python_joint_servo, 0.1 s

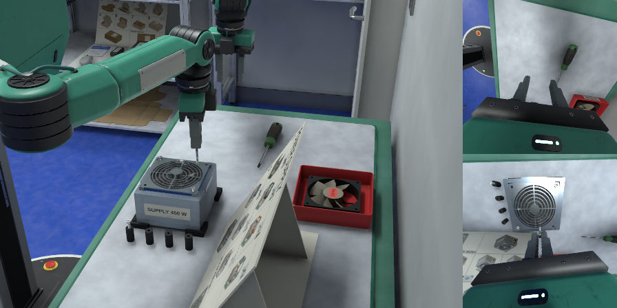R joints 92 36 -93 107 -89 87 -118, 549 -120 185, 1 1 -100, -16 99 0, 8. L joints 94 44 -93 109 92 -89 -25, 552 185 198, 0 0 -100, 100 0 0, 42. Torso joints 677. Base. Camera 860 -1146 795, -19 84 -52, 98 22 0
right.servo_j([1.614, 0.622, -1.626, 1.875, -1.560, 1.521, -2.054])
right.gripper.move(0.008)
left.servo_j([1.639, 0.763, -1.624, 1.898, 1.612, -1.546, -0.434])
left.gripper.move(0.042)
torso.move(0.677)
base.move(0.000, 0.000, 0.000)

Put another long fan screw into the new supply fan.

right.servo_j([1.605, 0.559, -1.615, 1.833, -1.561, 1.528, -2.444])
right.gripper.move(0.000)
